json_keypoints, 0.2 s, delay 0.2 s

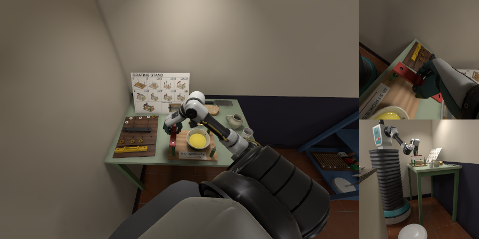R 373 -241 1021, -1 -2 -100, 56 83 -2, 24, tips 15 28 124, 21 67 125, 4 67 125, -12 66 121, -27 65 109. Base. Head -36 49. Camera 54 -51 1548, 53 -38 -75, -59 -81 0
{"arm": {"points": [374.0, -239.1, 1141.1, 360.2, -259.6, 1021.6, 385.2, -222.9, 1020.7], "thumb": [15.5, 27.6, 124.2], "index": [21.2, 67.2, 125.0], "middle": [4.3, 66.8, 124.8], "ring": [-12.3, 65.7, 121.4], "little": [-27.2, 64.9, 109.5]}, "base": [0.0, 0.0, 0.000], "head": [-0.626, 0.851]}

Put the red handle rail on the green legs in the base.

{"arm": {"points": [373.7, -239.3, 1134.6, 364.1, -253.7, 1014.9, 380.8, -229.3, 1014.3], "thumb": [16.1, 53.6, 115.2], "index": [20.7, 53.2, 120.9], "middle": [4.0, 59.3, 121.8], "ring": [-11.8, 60.8, 120.1], "little": [-27.0, 64.7, 109.4]}, "base": [0.0, -0.1, 0.000]}
